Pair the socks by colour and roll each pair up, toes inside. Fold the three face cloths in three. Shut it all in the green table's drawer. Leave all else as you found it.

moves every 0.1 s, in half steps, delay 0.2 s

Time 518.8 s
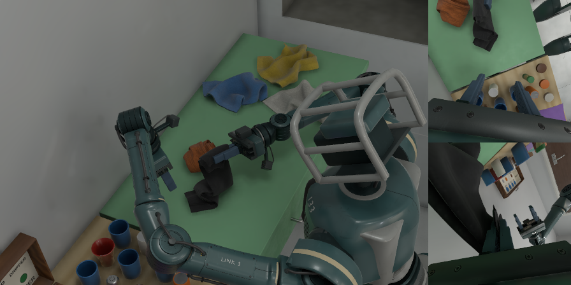C543 R473810570414499449549469418004e588810631 L445793536521597511546500411056e453768465

L497504485502500499500
L497504490502502499500
hold
hold
hold
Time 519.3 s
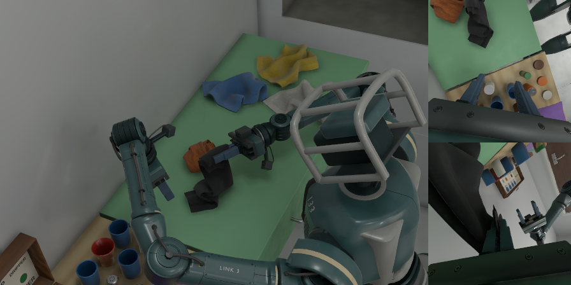C543 R473810570414499449549469418004e588810631 L444794531523597512545500411056e452770459

R500498500503500500500
R500496500507500503500
R500490500511500505500
R500486500515500507500
R500482503521498509500
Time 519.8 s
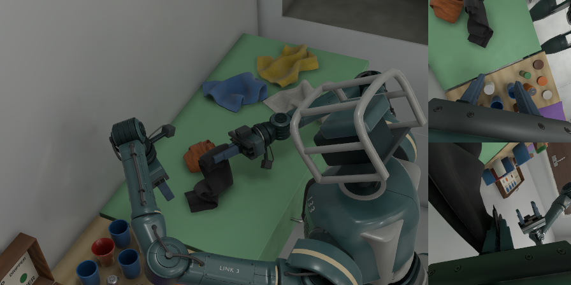C543 R473810570414500449549473417004e588809632 L444794531523597512545500411056e452771459

R500480503525498511500
R498478501529498514500
R500476500532498514500
R498476501534500513500
R498478501534500513500
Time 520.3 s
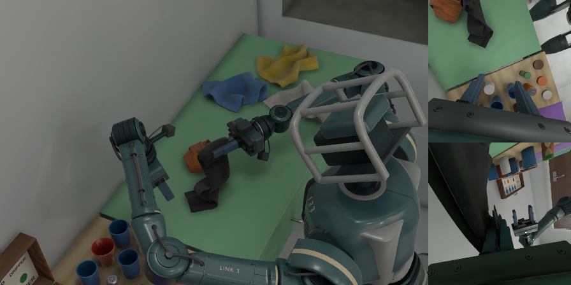C543 R473804570415503448552498415004e587801633 L444794531523597512545500411056e452771459

R500478500532498514500
R500478500532498514500
R500480500532498514500
R498482501532496514500
R498482501532496514500
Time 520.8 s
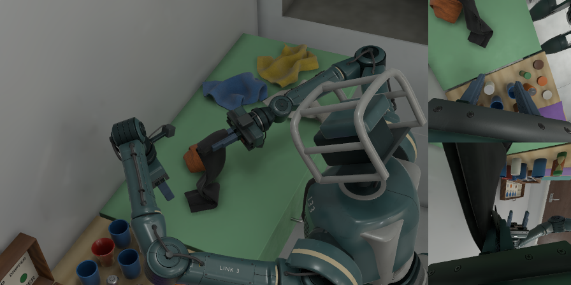C543 R473798571414508449551531419004e586788633 L444794531523597512545500411056e452771459

R500482500533496516500
R500482500532496517500
R498484501530496515500
R498484501532496514500
R500484500532496514500
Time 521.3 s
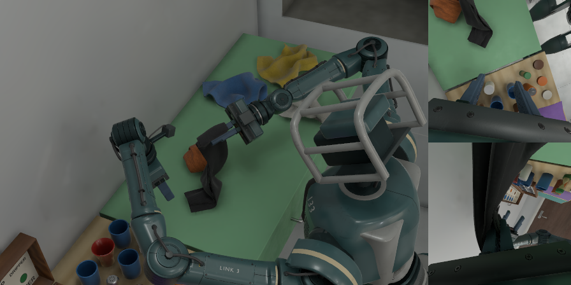C543 R472794571415511449547560435004e586781632 L444794531523597512545500411056e452771459

R500486500529496514500
R498488501526496513500
R498490501523496511500
R500494500519496509500
R499496498512498506500e498502501
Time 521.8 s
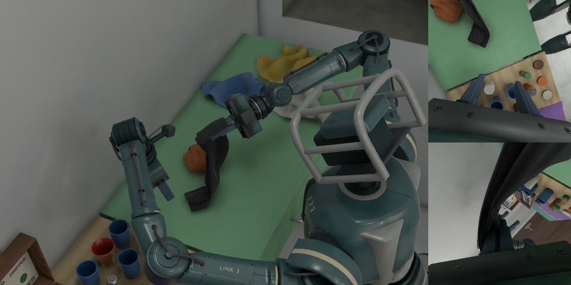C543 R472790571415515450540581457004e586774631 L444794531523597512545500411056e452771459

R499496498507500503500
R500498500503500500500
hold
hold
hold
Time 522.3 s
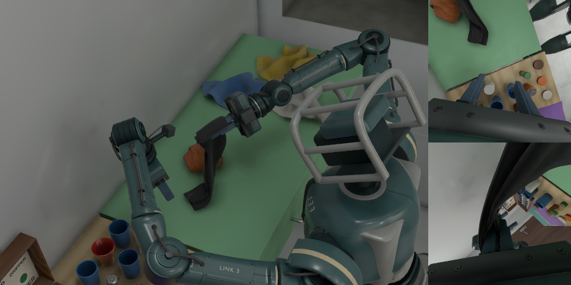C543 R472789571415516450537585464004e586773631 L444794531523597512545500411056e452770459

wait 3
R500500500501500502500
R500500500508498504500
R500500500517496510500
R500500500531494520500
R500500500544492527500
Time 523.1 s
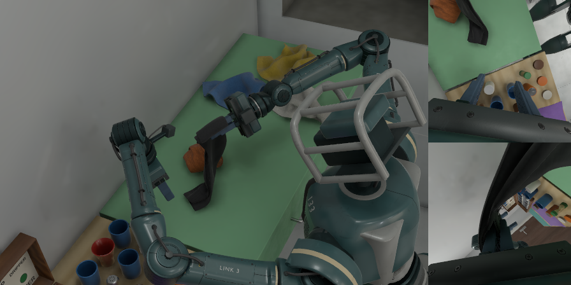C543 R472789571415516450536587466004e586774631 L444794531523597512545500411056e452770459

R500500500554490531500
R500500500559490534500
R500500500560490536500
R500500500560488536500
R500500500562488535500
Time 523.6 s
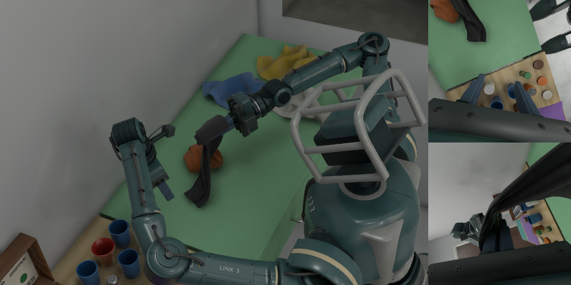C543 R472789571415516450513599509004e586776632 L444794531523597512545500411056e452770459

R500500500560488536500
R502498499561488537500
R500500500563490536500
R500500500563490536500
R500500500560488536500
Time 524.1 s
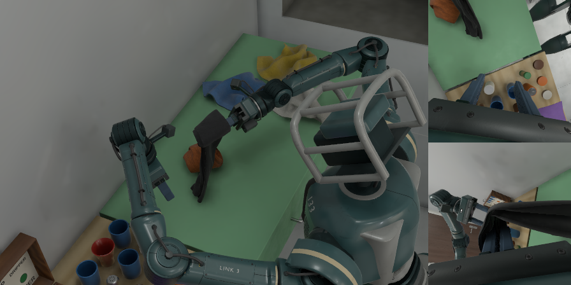C543 R472789571415516450478576561004e586781632 L444794531523597512545500411056e452770459

R500500500555488532500
R500500500550490528500
R500500500538494522500e503496500
R500500500522496514500
R500500500509498506500
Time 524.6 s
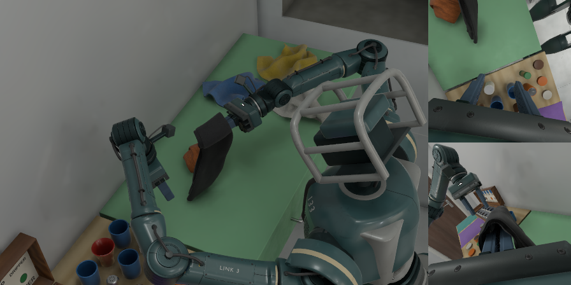C543 R472789571415516450454524585004e586783633 L444794531523597512545500411056e452770459

hold
hold
hold
hold
hold
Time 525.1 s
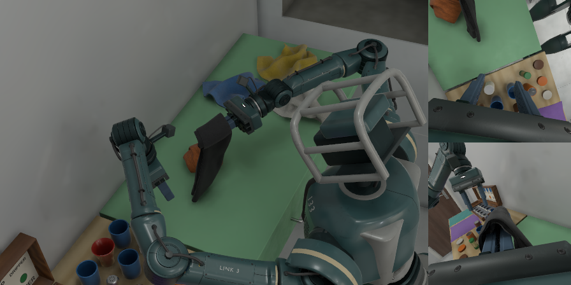C543 R472789571415516450451512587004e586783633 L444794531523597512545500411056e452770459

R500500500501500502500
hold
hold
hold
hold
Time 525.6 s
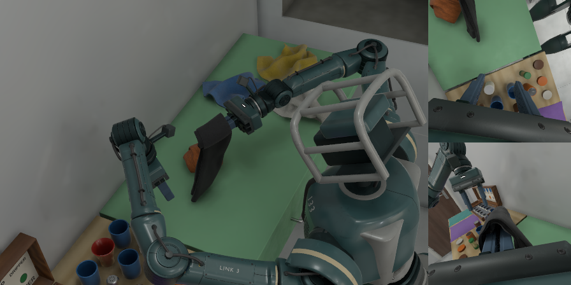C543 R472789571415516450451512587004e586783633 L444794531523597512545500411056e452770459

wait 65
R500500500502500499500
R500498500506498498500
R500498500512498496500
R500500500517498496500
R500498500521496495500
R500500500525494494500
R500500500529492499500
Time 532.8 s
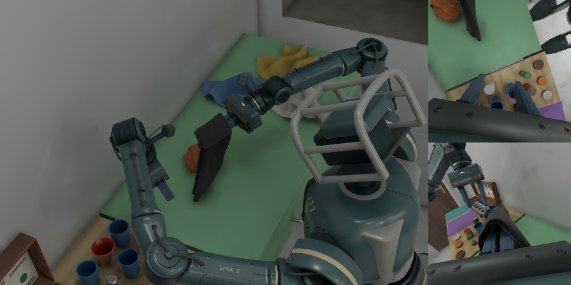C543 R472789571416522451451506587004e585782633 L444794531523597512545500411056e452770459

R500500500531492505500
R500500500530490511500
R499498498529488514500
R500500500529488514500
R500500500529490514500
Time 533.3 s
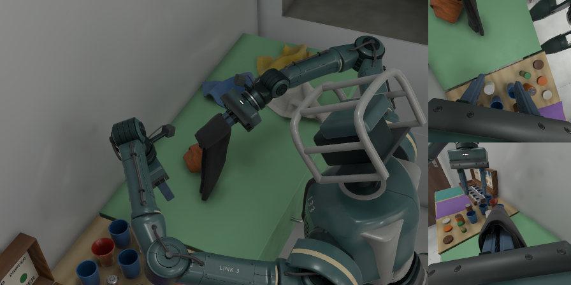C543 R472789571419533452445482581004e583780632 L444794531523597512545500411056e452770459

R500500500528490515500
R500500500528488515500
R500502500528488515500e503496500
R500500500529488516500
R500500500529488516500
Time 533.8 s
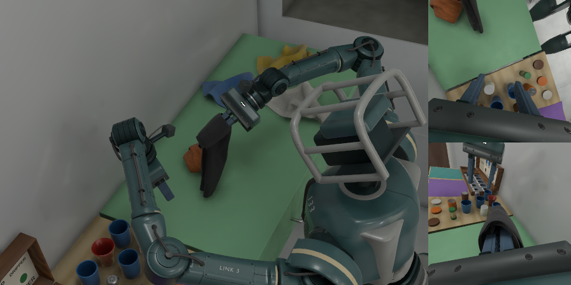C543 R472789571419536453441454566004e582780633 L444794531523597512545500411056e452770459

R500500500526488516500
R500500500526488516500
R500500500527488517500
R500500500526488516500
R500500500525488514500
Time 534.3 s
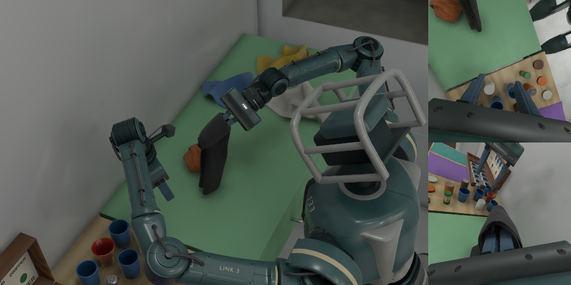C543 R472789571419536453443430544004e582780633 L444794531523597512545500411056e452770459

R500500500520492510500
R500500500516494508500
R500498500510494507500
R500500500505496504500
hold
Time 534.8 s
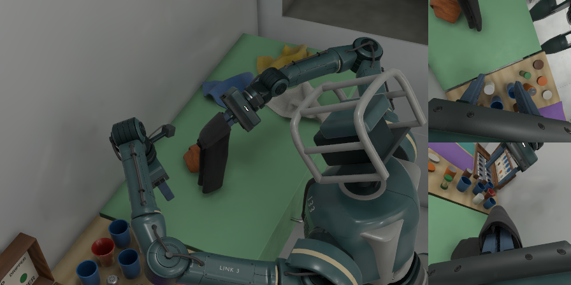C543 R472789571419536453450417523004e581781633 L444794531523597512545500411056e452770459

R500500500501500502500
hold
hold
hold
hold
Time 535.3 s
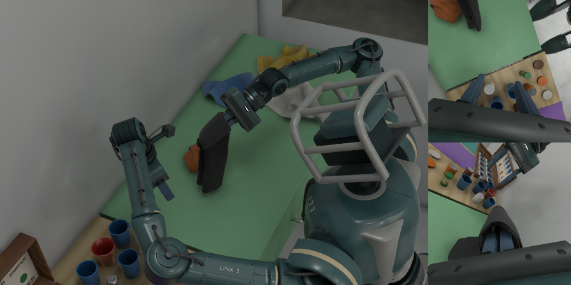C543 R472789571419535453451415520004e582781633 L444794531523597512545500411056e452770459

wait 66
R500500500503500500500
R500500500504498502500
R500500500508496504500
R500498500510496507500
R500498500514494510500
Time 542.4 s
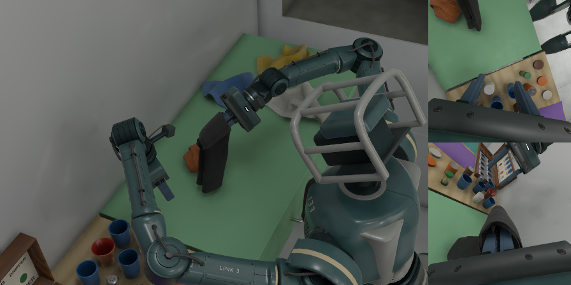C543 R472789571420536453452414518004e581781633 L444794531523597512545500411056e452770459

R500500500518492512500
R500500500522490514500
R500500500524490517500e502498499
R500500500527488517500
R500500500528488519500
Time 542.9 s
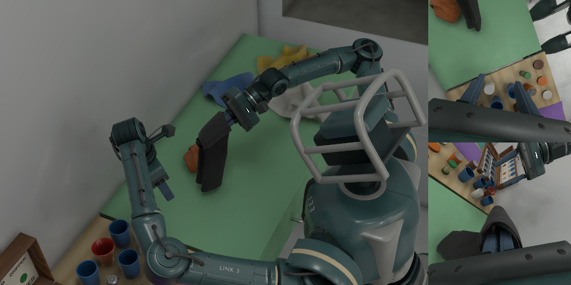C543 R472789571419535453461408499004e581782633 L444794531523597512545500411056e452770459

R500500500528488519500
R500500500528488519500
R500500500528488519500
R500500500528488519500
R500500500528488519500
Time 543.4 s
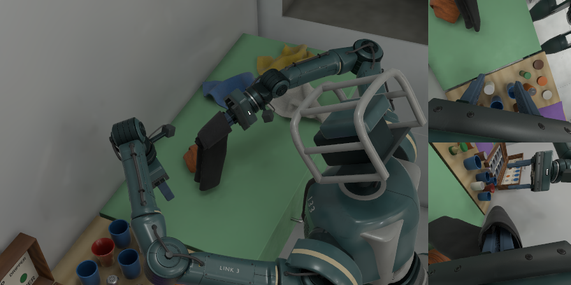C543 R472789571418533453479407471004e582782633 L444794531523597512545500411056e452771459

R500500500527488520500
R500500500525490521500
R500500500525492524500e507502500
R500500500525490524500
R501500502526490523500
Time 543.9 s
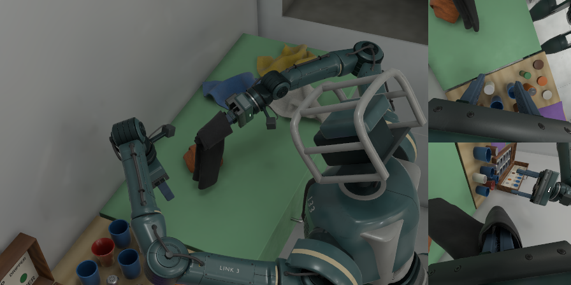C543 R472789571417529452501415447004e582784633 L444794531523597512545500411056e452771459

R501502502526492523500
R500500500525492524500
R499500498525492524500
R499498498523492525500
R500494500523494528500
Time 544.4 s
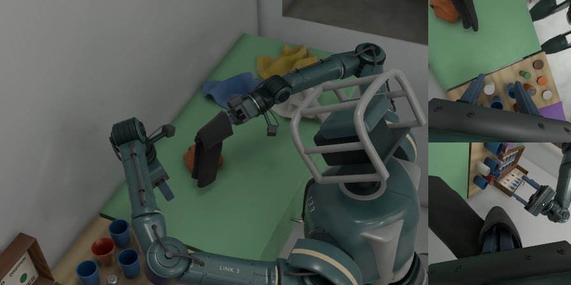C543 R472789571415522451524434429004e584786633 L444794531523597512545500411056e452771459

R501492502521496529500
R500492500520496528500
R500492500519496526500
R500492500516496526500e504500499
R500492500512498521500e503500500
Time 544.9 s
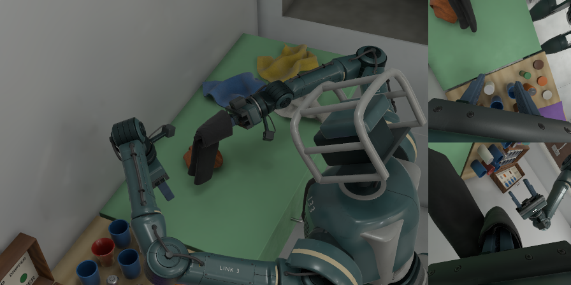C543 R472787571414509450542458419004e586789633 L444794531523597512545500411056e452771459

R500492500512500516500e503498500
R500494500509498513500
R500496500506498508500
R500498500503500505500
hold
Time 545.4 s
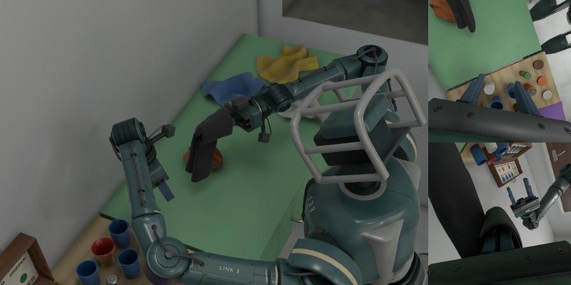C543 R472785571414500449549475417004e586788633 L444794531523597512545500411056e452771459

R500502500500500500500
hold
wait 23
R500498500505500504500e497510500
R500498500509500509500e498520501
R500500500514500512500
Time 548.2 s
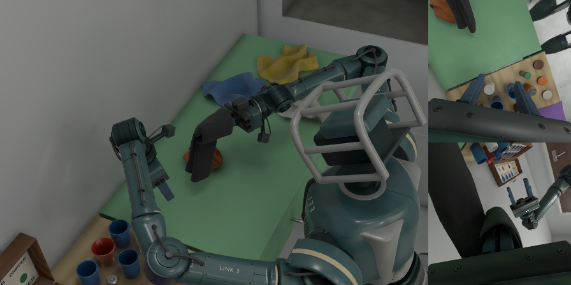C543 R472785571414500449549477416004e586788633 L444794531523597512545500411056e452770459

R500500500520502518500
R500498500525502521500
R500498500525502521500
R500496497525502524500
R500498500525502524500
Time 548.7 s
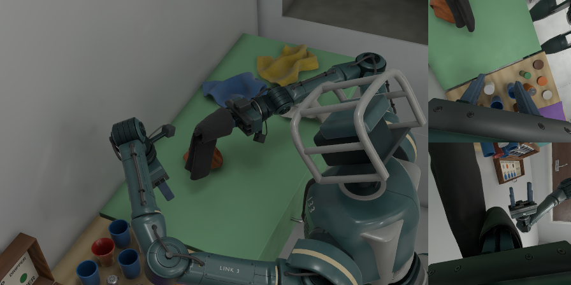C543 R472785571414496450550499414004e586794633 L444794531523597512545500411056e452771459

R500498500526502523500 L500500500
R500498500525502521500
R500498500525502521500
R500498500522502521500
R500498500516502516500
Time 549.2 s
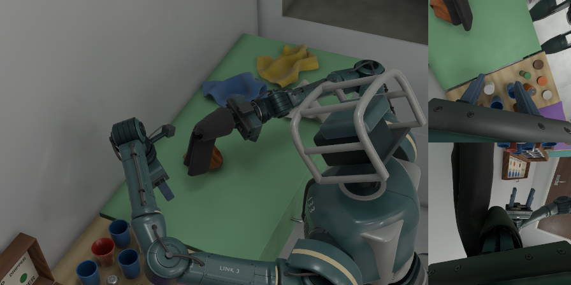C543 R472784571414489450545530416004e585800633 L444794531523597512545500411056e452771459

R500500500511502509500
hold
hold
hold
hold
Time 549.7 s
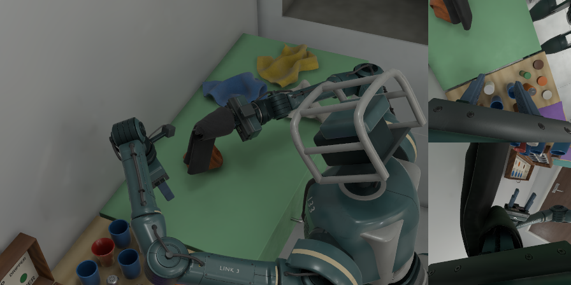C543 R472784571415486450540544420004e585803633 L444794531523597512545500411056e452771459

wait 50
R500500500508502504500
R500500500517502510500
R500500500530504518500
R500498500544508527500
R500500500553508533500
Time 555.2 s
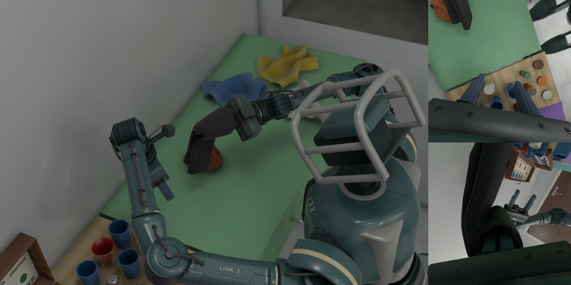C543 R472784571415486449538550422004e585803633 L444794531523597512545500411056e452771459

R500500500559508534500
R500500500559510534500
R500500500560510536500
R500500500560510536500
R500500500562510535500
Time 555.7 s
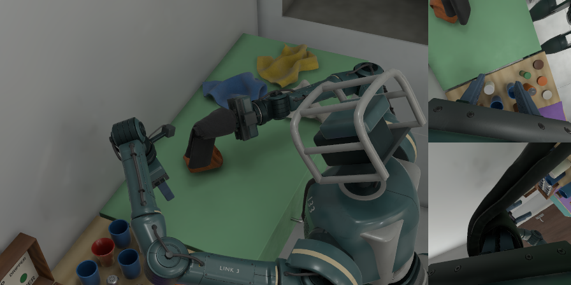C543 R472784571415486450512589456004e585802633 L444794531523597512545500411056e452771459

R500500500562510535500
R500500500561510537500
R501500502561510537500
R500500500560510536500
R500500500556508531500e504482502
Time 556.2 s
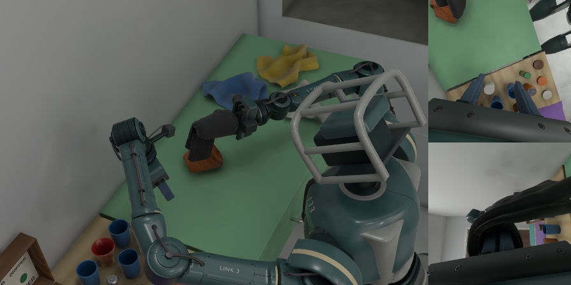C543 R472784571415486450477597512004e585802633 L444794531523597512545500411056e452771459

R500500500550508528500
R501498502539506524500e503488500
R500500500525504514500
R500500500512502506500
hold
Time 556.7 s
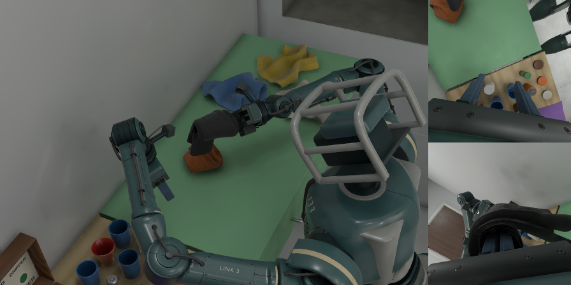C543 R472784571415486450456570556004e586799633 L444794531523597512545500411056e452771459

hold
hold
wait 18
R499502498
R499506491502496499500
R499512481503494498500
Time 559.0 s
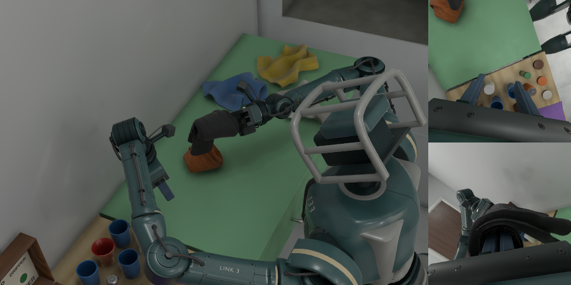C543 R472784571415486450454566560004e586798633 L444794531523597512545500411056e452771459

R497518472502492496500
R495528455504486495500e469530498
R493542441506484491500e459536497
R492542447506486491500
R493534459507492493500
